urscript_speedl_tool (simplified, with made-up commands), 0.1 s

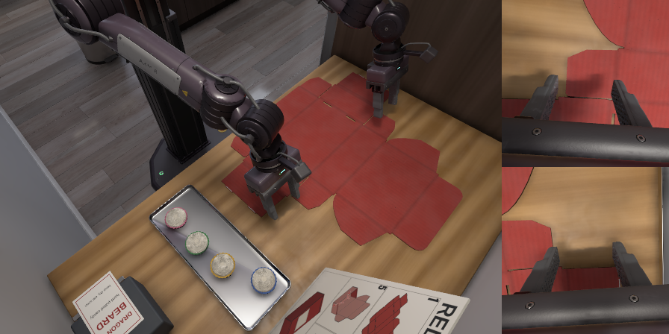R 46 597 299, 23 94 -25, -72 -1 -70, 60. L 324 595 570, 18 94 -28, -71 -7 -70, 60. Base. Camera 1448, -3 84 55, 100 4 0

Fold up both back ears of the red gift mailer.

right: speedl(in_tool([-0.015, 0.003, 0.108, 0.00, 0.00, 0.00]), a=5)
right: rq_move(116)
left: speedl(in_tool([-0.023, 0.000, 0.104, 0.00, 0.00, 0.00]), a=5)
left: rq_move(115)
set_base([0.000, 0.000, 0.00])
